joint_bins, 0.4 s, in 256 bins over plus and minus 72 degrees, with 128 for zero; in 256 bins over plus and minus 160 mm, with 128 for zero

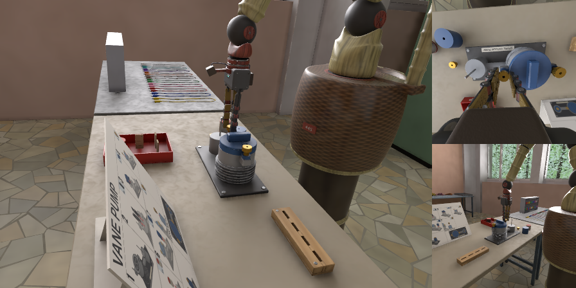R joints 7 15 42 98 0 25 -168, 515 -58 157, 1 0 -100, 32 95 0, 24. Torso joints 357. Base. Camera 1084 655 515, -53 -73 -43, -83 56 7

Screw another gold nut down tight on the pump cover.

128 128 128 128 128 128 128 66 128 128 128 128
